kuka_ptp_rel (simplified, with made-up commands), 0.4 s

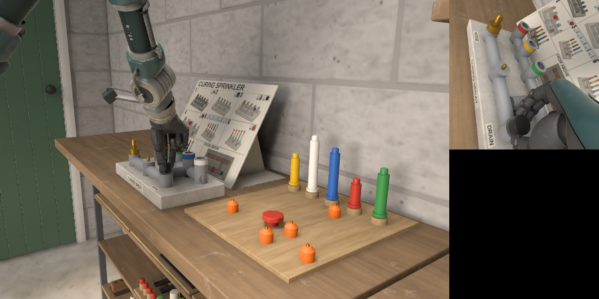R joints 15 143 -65 125 -123 1 -108, 285 -516 89, 0 -1 -100, 91 -42 0, 22, tips 15 28 124, 23 65 125, 6 65 125, -10 40 60, -21 40 54. Torso joints 626. Base. Camera -563 -398 322, 93 -29 -23, -30 -95 0

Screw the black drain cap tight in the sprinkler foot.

PTP_REL {A1 6.64, A2 -7.52, A3 9.84, A4 5.48, A5 2.01, A6 40.28, A7 30.30}
GRIP(7.6)
SET_index({index_x 0.7, index_y 1.0, index_z 0.2})
SET_middle({middle_x 0.2, middle_y 1.0, middle_z -0.4})
SET_ring({ring_x 0.1, ring_y 0.8, ring_z -1.7})
SET_little({little_x -0.1, little_y 0.5, little_z -1.3})
